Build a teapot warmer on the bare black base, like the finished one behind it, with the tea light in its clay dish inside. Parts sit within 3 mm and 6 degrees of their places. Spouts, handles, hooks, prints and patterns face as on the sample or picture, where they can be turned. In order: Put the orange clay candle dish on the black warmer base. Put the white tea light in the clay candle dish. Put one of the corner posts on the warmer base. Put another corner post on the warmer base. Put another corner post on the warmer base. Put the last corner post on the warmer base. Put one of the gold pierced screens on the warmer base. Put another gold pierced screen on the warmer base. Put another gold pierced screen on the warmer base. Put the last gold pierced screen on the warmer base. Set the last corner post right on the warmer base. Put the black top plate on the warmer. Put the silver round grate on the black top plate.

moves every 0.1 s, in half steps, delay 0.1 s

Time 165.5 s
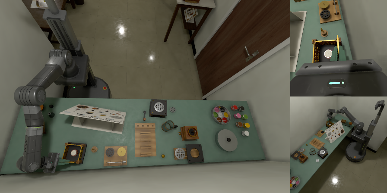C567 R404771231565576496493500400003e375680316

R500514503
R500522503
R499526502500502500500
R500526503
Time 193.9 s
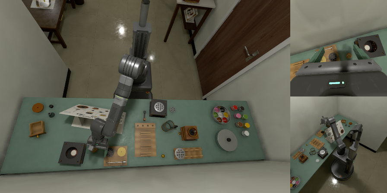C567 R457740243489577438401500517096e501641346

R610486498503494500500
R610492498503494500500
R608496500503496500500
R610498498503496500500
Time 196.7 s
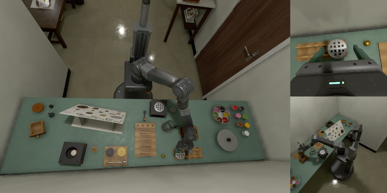C567 R613783243501584445400500498096e580674334

R500512500
hold
hold
R499498502
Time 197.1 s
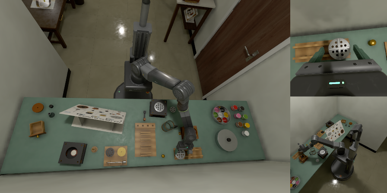C567 R614786243501584445400500498096e580675333

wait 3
R496498502
R494498501
hold
hold
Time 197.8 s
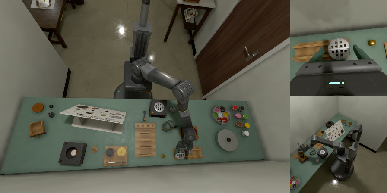C567 R614786243501584445400500498096e580675333

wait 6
R498506499500498500500
R498514496
R498520496502498501500
R498522496
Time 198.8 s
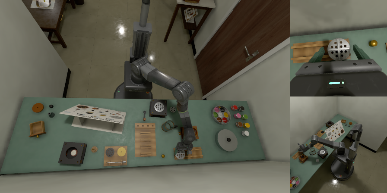C567 R614789242501584445400500497096e580677332

R498518496
R498510499
R499502502
hold
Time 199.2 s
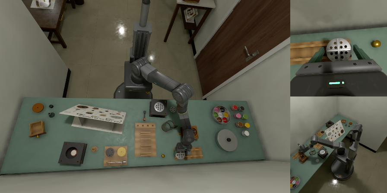C567 R614793241501584446400499496096e581680331

hold
R499498502498500499460
R499498502498500499460
R499498502500500500460
R499496502
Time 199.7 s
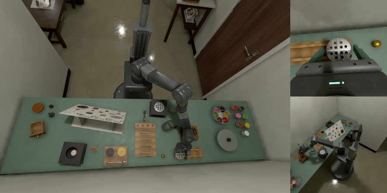C567 R614793241502584445400500497096e581680331

R499496502500498500460
R499496502500498500490
R499494502500500500490
R499488502500502500490
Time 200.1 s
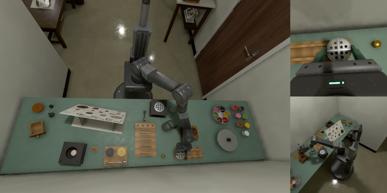C567 R614793241502584446400499496079e581680331

R496474502
R496458502
R490438503
R482420501
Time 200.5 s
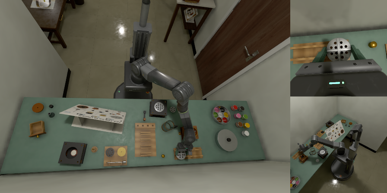C567 R613786241501584446400499497079e580677332

R463412499
R441414498
R420428496500502500500
R402446496
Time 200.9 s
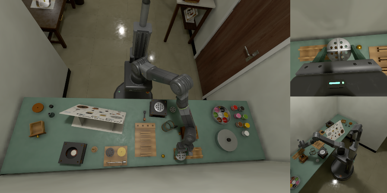C567 R603768240502584446400500497079e573664337

R395464495
R391476497498502499500
R390484499
R390488499500502500500
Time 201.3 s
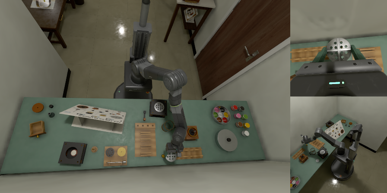C567 R580761239501584445400500498079e560654338

R390492499
R389492500500502500500
R389492500500504500500
R389490500
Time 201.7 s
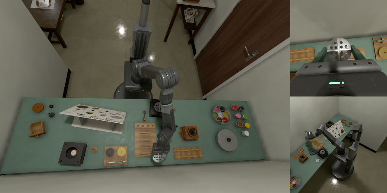C567 R556760238501584446400500499079e547649338

R390490502
R389490503499502502500
R389490503
R391488504500504500500
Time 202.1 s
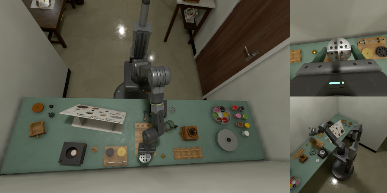C567 R528758238500584446400500500079e532646337

R391488504
R391490504
R391490504500502500500
R390490506
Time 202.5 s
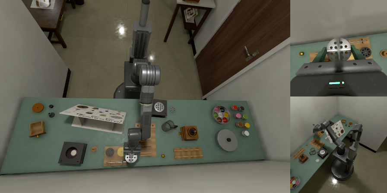C567 R506757239499584446400501502079e523645337

R390492506499502502500
R390494506
R391496507500502500500
R391500507500504500500
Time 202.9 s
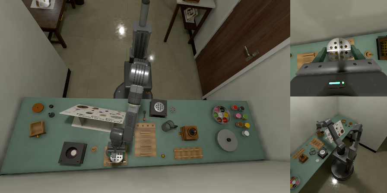C567 R478756240499584446400501504079e508646337

R391502507
R394504507
R393506508500502500500
R393512508
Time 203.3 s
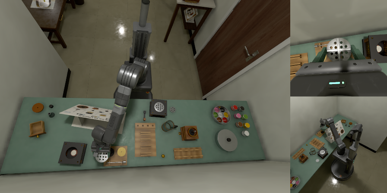C567 R457757240498584446400501505079e498650336

R394514507499502502500
R394518507499502502500
R396520508
R397524509500502500500
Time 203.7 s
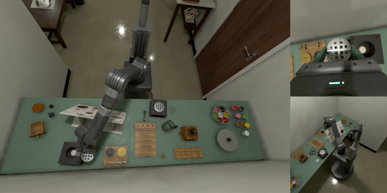C567 R432761241497584446400500506079e484657334

R400526509
R406528508499502502500
R421528508
R440524507
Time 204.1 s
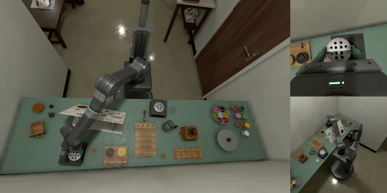C567 R410768243496584446400500507079e471669332

R462518504
R483510502
R496502502
hold
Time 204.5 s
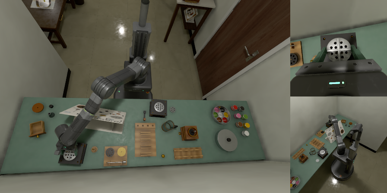C567 R403772243496584446400500507079e465676331

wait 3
R503496502
R505496504
R506496502
hold
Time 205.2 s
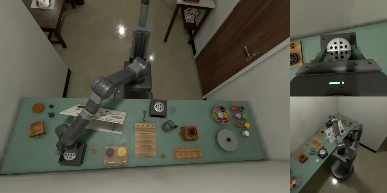C567 R403772243496584445400500507079e465676331

hold
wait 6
R502500507
R503502510
R501504508
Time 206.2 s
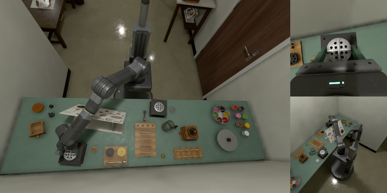C567 R403773243496584446400500507079e465675331

R502506504
R502510501
R502508501
R500506503
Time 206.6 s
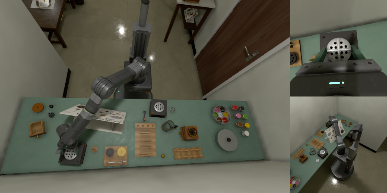C567 R403775244496584446400500507079e464676330

R502504504
hold
hold
hold
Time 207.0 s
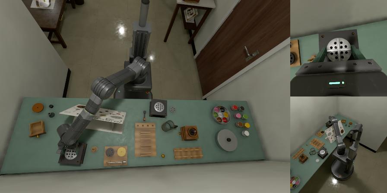C567 R403777244496584445400500507079e464677330

R502500501501500498512
hold
R502500501500500500500
hold
hold
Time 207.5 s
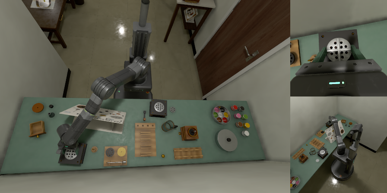C567 R403777244496584446400500507089e464677330

hold
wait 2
R503492502
R503486502
R502472501
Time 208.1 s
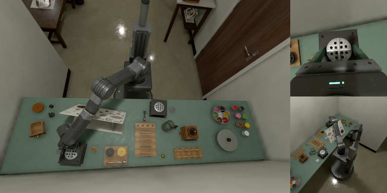C567 R403776244496584446400500507091e464677330

R502458501
R502440501
R503428502
R502422501
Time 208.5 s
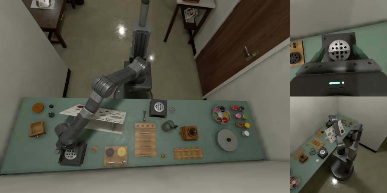C567 R403768244496584446400500507091e466673332

R502426501
R502442501
R502458501
R502476501
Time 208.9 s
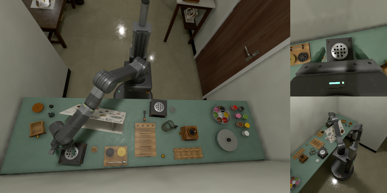C567 R403752244496584446400500507091e468666336

R503486502
hold
hold
hold
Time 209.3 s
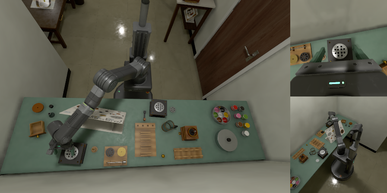C567 R403749244496584446400500507091e469665336

hold
hold
hold
hold
R500496503
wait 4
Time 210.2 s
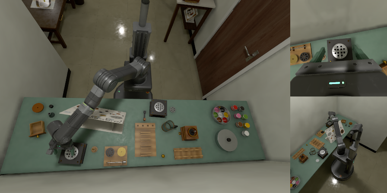C567 R403749244496584446400500507091e469665336

hold
hold
hold
hold
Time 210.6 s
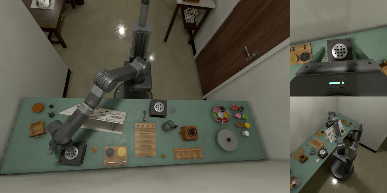C567 R403749244496584446400500507091e469665336

done
